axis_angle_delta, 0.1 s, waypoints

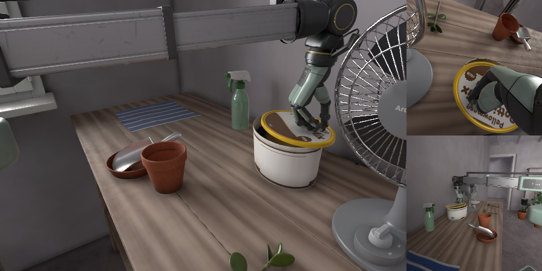R 757 443 143, 48 13 -87, -84 -22 -49, 0, tips 14 42 124, 22 51 126, 4 58 124, -12 51 122. Camera 644 -182 390, -25 88 -41, 97 25 -6

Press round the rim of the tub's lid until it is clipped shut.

position: -4.6 -2.2 1.0; rotation: -0.26 -0.95 0.16 0.6; gripper: 0.1; thumb: 0.2 0.4 0.0; index: 0.0 -0.2 -0.1; middle: 0.0 0.3 0.0; ring: 0.0 0.1 0.0
